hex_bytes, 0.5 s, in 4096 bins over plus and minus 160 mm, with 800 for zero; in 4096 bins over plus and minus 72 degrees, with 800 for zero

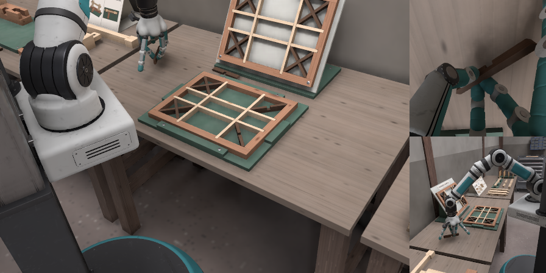R -232 723 1356, 0 100 0, 99 0 -12, 5, tips 0 -11 147, 99 -32 140, 6 8 147, -6 9 147, -101 -33 139. Base. Camera 769, -5 63 77, 100 8 0

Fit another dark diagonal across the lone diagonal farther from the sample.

41EB336CB7FA7F3655F908008008007AA81B82D7FC7F47F4800800800800800800800800800
